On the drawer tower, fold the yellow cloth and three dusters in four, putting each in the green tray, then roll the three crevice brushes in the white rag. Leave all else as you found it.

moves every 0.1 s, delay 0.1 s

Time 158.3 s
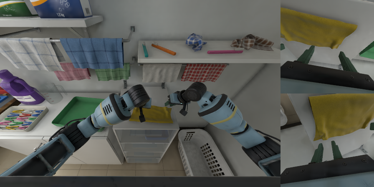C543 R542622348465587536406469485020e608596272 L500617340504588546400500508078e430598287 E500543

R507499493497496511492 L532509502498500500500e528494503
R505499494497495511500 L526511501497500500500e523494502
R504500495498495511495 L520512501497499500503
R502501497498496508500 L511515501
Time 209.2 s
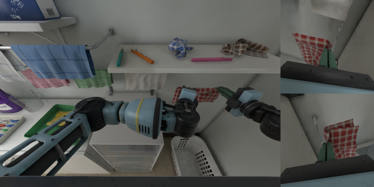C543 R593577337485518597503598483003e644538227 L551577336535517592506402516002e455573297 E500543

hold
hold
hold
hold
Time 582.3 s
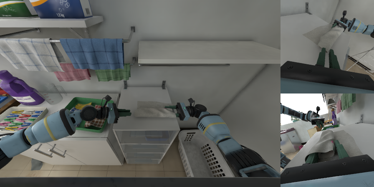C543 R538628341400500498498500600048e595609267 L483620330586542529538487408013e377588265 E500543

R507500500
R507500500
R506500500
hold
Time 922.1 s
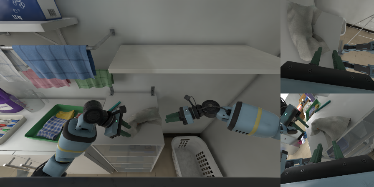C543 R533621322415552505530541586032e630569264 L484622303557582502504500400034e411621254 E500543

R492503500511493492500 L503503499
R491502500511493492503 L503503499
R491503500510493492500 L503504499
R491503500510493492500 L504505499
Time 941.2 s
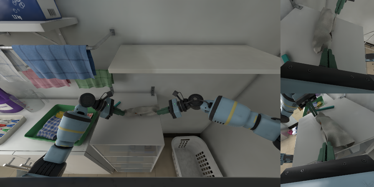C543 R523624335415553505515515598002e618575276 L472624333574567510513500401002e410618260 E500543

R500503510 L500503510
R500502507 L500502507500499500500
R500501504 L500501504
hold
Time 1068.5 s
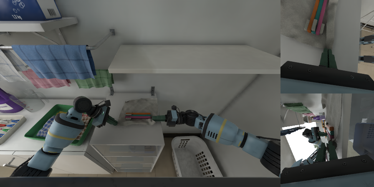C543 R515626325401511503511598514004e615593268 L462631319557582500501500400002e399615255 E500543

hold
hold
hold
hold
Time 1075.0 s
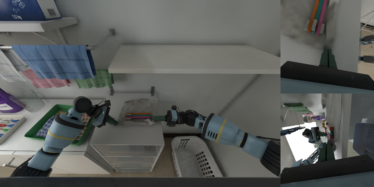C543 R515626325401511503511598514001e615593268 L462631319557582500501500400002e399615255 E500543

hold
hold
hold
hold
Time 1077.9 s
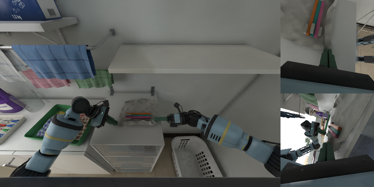C543 R517623323401510502510586550001e617594264 L462628317560580502498504400002e399616253 E500543

R501500496513499499500 L501498498
R501499496513499500500 L500499497501500498500
R502500495512499500500 L501499496502500498500
R502500495512499499500e503499496 L501500496
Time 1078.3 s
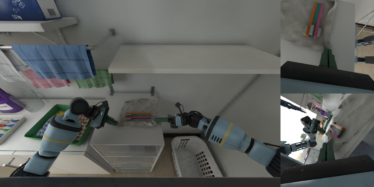C543 R517623321401510502509575566001e618595262 L463627316562579504499506400002e398616252 E500543

R501499495513499499500e503498497 L501499496502500499500
R501499494512498500500 L501499495502500498500
R501501494512498500500 L501500495
R501500494513499499500 L501499495502501499500
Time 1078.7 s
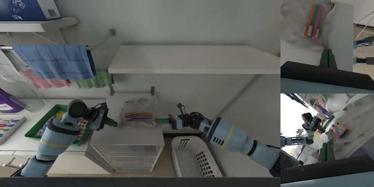C543 R518623319401510502508562578001e619595260 L463627314563577506499509400002e398617249 E500543

R501499494513499499500 L501499495502501498500
R502500493512498499500 L501500494502500498500
R502500493512498500500 L501500494
R501500493513499500500 L501500495502500499500
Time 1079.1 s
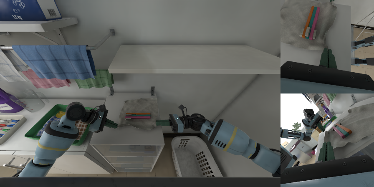C543 R519623316401511502507546589001e620596257 L463627312565575508498512401002e397618246 E500543

R501501493512499499500 L501500495502500498500
R502501492512499499500 L501501494502500498500
R502501491513498500500 L501501494502500499500
R502502491513498500500 L502501494502500499500
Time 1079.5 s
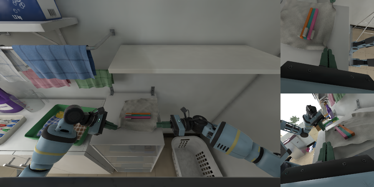C543 R519623313401511502505528596001e621597254 L464627310567574510499514401002e396619242 E500543

R502503491512499500500 L502501494502500498500
R502504490512499499500 L501502493502500498500
R502504489513498499500 L501502492502500499500
R502504489512498499500 L502502492502501499500
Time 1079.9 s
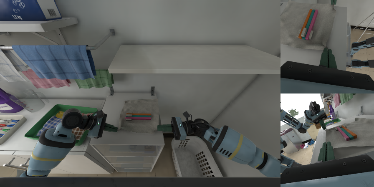C543 R520624309401511502503510599001e622598250 L465627307568572512499518402002e396620238 E500543

R502504489512499500500 L502501493502501498500
R502503489512499500500 L501502493502500498500
R502503488511499500500 L501502492502500499500
R502502488509499500500 L502501491502500499500
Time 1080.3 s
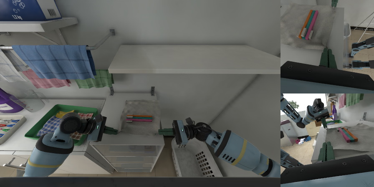C543 R521626304401511502501491600001e623599246 L465628304570570514499520402002e395621234 E500543

R502502489505499500500 L502501491
R502501489502499500500 L502501491501500499500
R502502489501500500500 L503501491501500499500
R502502489501500500500 L503501490501499499500
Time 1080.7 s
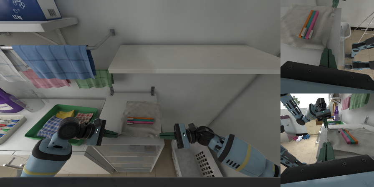C543 R522627299401511502500482598001e625599242 L466628300571569515499523403002e395621229 E500543

R502501488501500500500 L503500490
R503501488e507493494 L502500490501500499500
R503501489501500500500e506493495 L502501490
R502500490e505496494 L502501491501500499500
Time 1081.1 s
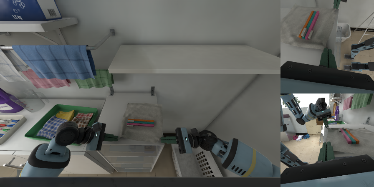C543 R523627294401511503500481598001e627598238 L467628296572568517500524403002e395622225 E500543

R502501492e503498494 L502500493
R501501494501499500500e502498496 L502500494
R501500496e501499498
Re501500499
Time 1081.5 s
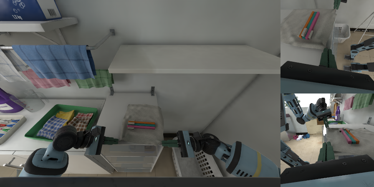C543 R524627291401511502500480598001e628596236 L468629293572567518501525403002e395622221 E500543

R500500500
hold
hold
hold
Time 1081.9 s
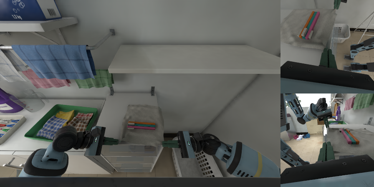C543 R524627290401511502500480598001e629596236 L468628292572567518501525403002e395622221 E500543

R500497501497501500500 L500497501500498500500
R500493503494501500500 L500493503499497500500
R501490505491502500500 L501489505497497499500
R501489507489502500500 L501488506496496499500
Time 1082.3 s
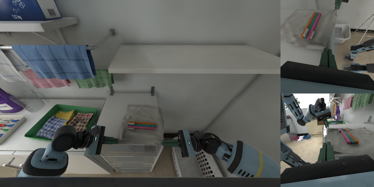C543 R524625291401511502501485599001e629595237 L468626293572567519503524403002e395622222 E500543

R501487508487502501500 L501487507496496498500
R501487508486502501500 L501487508497496498500
R501488509485501500500 L501488508497497498500
R501489510485501501500 L501490508497497497500
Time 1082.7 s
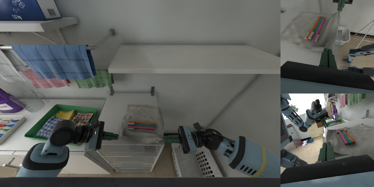C543 R525620294401511503504505600001e630592239 L469621296572566519510518402002e396622227 E500543

R501491510486502501500 L501491509497497497500
R501493510486502501500 L501492509497497498500
R501493511485501501500 L501493509496496498500
R501493511485501501500 L501494510496496497500
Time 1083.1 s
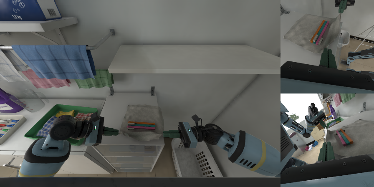C543 R525616299401511503506527596001e631590243 L469617300574564520515513402002e398622231 E500543

R501494511485502501500 L501495511497497497500
R501496512486502501500 L501495510497497498500
R500497512486501501500 L501496510496496498500
R500497512485501502500 L501498511496496498500
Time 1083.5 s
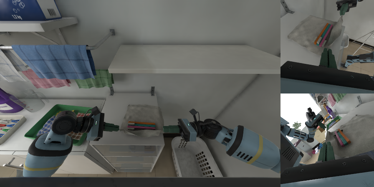C543 R525614304401510503507547588001e630589247 L469615304575563520520507402002e399623235 E500543

R501498512485502502500 L501499511496497498500
R501500511485502501500 L501500510496497498500
R501501511485501501500 L501500510497497499500
R501501512486501501500 L501501510497498499500
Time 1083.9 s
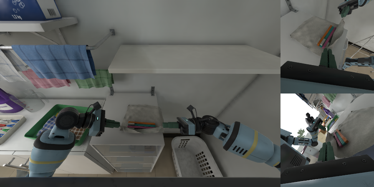C543 R526614309400509502508566575001e629588250 L470615309576561520525500403002e401623239 E500543

R501501512486501501500 L501501510496498499500
R501502511485501501500 L501501510496497499500
R501502510485501501500 L501502509496497500500
R501503509486502501500 L501502509496498499500
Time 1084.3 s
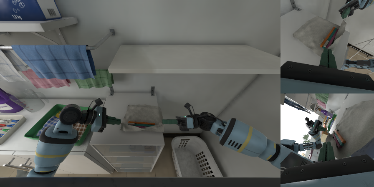C543 R526614314400508502508581558001e627589254 L470615313576562519528495404002e403622242 E500543

R501503509486502501500 L501502510497498499500
R501504509485501501500 L500504509497498499500
R501505508485501501500e496497509 L500505509497498500500
R501506508485501501500 L501506509497498500500
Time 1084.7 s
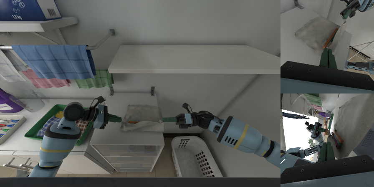C543 R526616318400507502508592539001e625589257 L470617317577562518531489405002e405622245 E500543

R501508507486501500500 L501506509497498499500
R500510506485501500500 L501508508497498499500
R500508506485501500500 L500507508497498499500
R501508506486501501500 L500507507497498500500
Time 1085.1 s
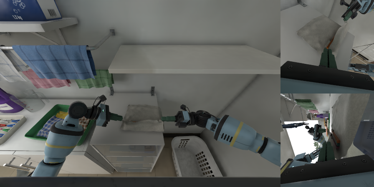C543 R526620321400507502508598518001e623589260 L471620321577562518533485407002e406622247 E500543

R501509506486501501500 L500507507497498500500
R500510504485501500500 L501508506498498499500
R500510504486501500500 L501508505498498499500
R501509503487501500500 L500508505498498500500
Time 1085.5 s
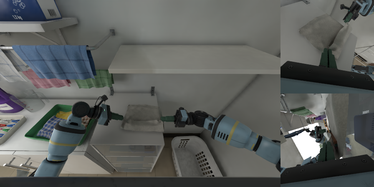C543 R527624323400508502507600496001e621589263 L471623324577562517536481408002e407622248 E500543

R500507502490501501500 L500506504498498500500
R500506502493501500500 L500505503
R500504501496500500500 L500503501
hold
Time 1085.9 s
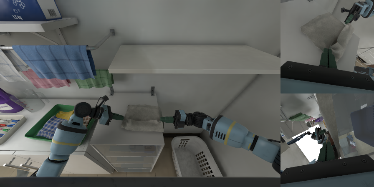C543 R527627324400508502507598483001e620590264 L471626325577562517538479410002e408622249 E500543

hold
R500500502497501500500 L500501501498499500500
R501500503494501500500 L500502503497498499500
R501501504493501500500 L499502504497498499500
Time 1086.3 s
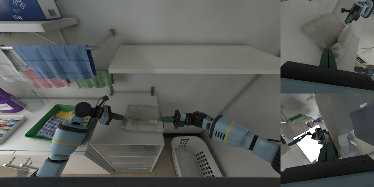C543 R527627324400507502507598479001e620590264 L471626326577562517538477410002e409622249 E500543

R500501504492501501500 L499502504498498499500
R500501504492501501500 L499501504498498499500
R501501504493501500500 L499502504497498500500
R501501503496501500500
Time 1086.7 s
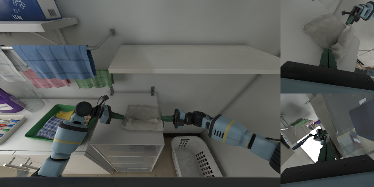C543 R527627326400507503506595468001e619590265 L471627327577561517540474412002e409622250 E500543

hold
hold
hold
hold
R500500500500500500512 L500500500500500500512
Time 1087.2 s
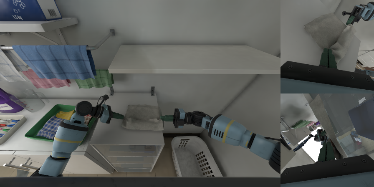C543 R527627327400507503505594466001e619590266 L471627328577562517541473413002e409622250 E500543

hold
hold
hold
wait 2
R504500501 L497498500
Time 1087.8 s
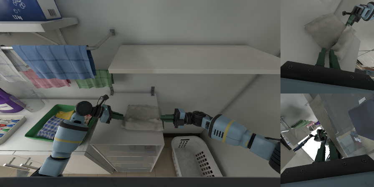C543 R527627327400507503505594466013e619590266 L471627328577562517541473413014e409622250 E500543

R509500501499500500500 L493497500
R512500501 L490496500500500499500
R514500501501500500503 L489495500501500499500
R513500501506499500500 L489495500502500500500
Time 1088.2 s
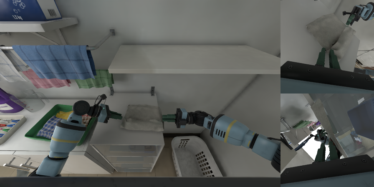C543 R531627327400507503505594466015e620589265 L467626328577561517541473413014e408622250 E500543

R511499500512499500504 L489495500502500501503
R509499499514500500500 L489495501503501501500
R508498498515500500504 L490495502503501500500
R507498497515499499500 L492495502503501500500
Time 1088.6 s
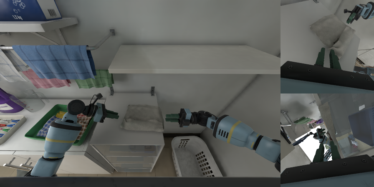C543 R536627327400506504505598482024e621590263 L463623328577561519541477412017e405621249 E500543

R506497498515499499503 L493495502503500501503
R505498498515500500500e504498496 L493496502503500501500
R504498497515500500504 L493497502503500501500
R503498497514499500500 L493497502503500501500
